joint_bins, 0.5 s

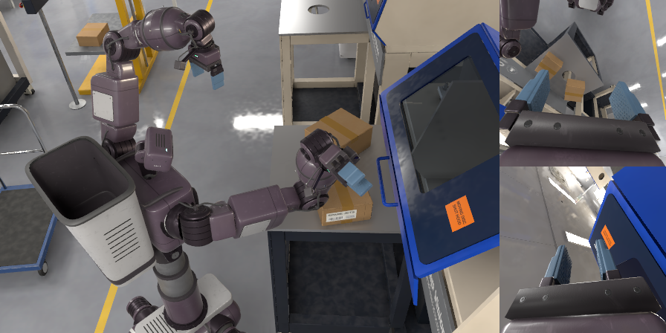R joints 78 33 42 109 106 68 -77, 303 -645 700, -20 -98 6, 47 -15 -87, 40. L joints 158 44 -96 78 -23 106 -110, 317 -30 709, 0 0 -100, 0 100 0, 94. Torso joints 351. Camera -342 -1117 1500, 43 59 -68, 76 -64 -8

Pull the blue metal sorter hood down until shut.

101 83 110 157 123 140 118 109 128 128 128 128 128 128 128 255 128
